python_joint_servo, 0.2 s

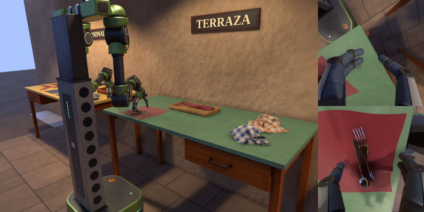R joints -40 -10 115 -24 -73 -143, 394 -15 859, 0 0 -100, -100 -4 0, 125, tips 0 -72 146, 12 70 147, -12 70 147. L joints 23 -16 128 -22 -79 -148, 361 385 903, 0 0 -100, 54 84 0, 33, tips 0 25 146, 12 -24 147, -12 -25 146. Torso joints 660. Base. Camera -742 -1417 1355, 67 70 -26, 72 -70 -4
right.servo_j([-0.694, -0.166, 2.013, -0.417, -1.279, -2.488])
right.gripper.move(0.125)
right.move_thumb(0.000, -0.072, 0.146)
right.move_index(0.012, 0.070, 0.147)
right.move_middle(-0.012, 0.070, 0.147)
left.servo_j([0.405, -0.279, 2.241, -0.378, -1.372, -2.585])
left.gripper.move(0.033)
left.move_thumb(0.000, 0.025, 0.146)
left.move_index(0.012, -0.024, 0.147)
left.move_middle(-0.012, -0.025, 0.146)
torso.move(0.660)
base.move(0.000, 0.000, 0.000)

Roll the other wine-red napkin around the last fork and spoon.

right.servo_j([-0.693, -0.172, 2.018, -0.421, -1.283, -2.481])
right.gripper.move(0.104)
right.move_thumb(0.000, -0.060, 0.146)
right.move_index(0.012, 0.059, 0.147)
right.move_middle(-0.012, 0.059, 0.147)
left.servo_j([0.390, -0.290, 2.246, -0.374, -1.365, -2.591])
left.gripper.move(0.032)
left.move_middle(-0.012, -0.024, 0.146)
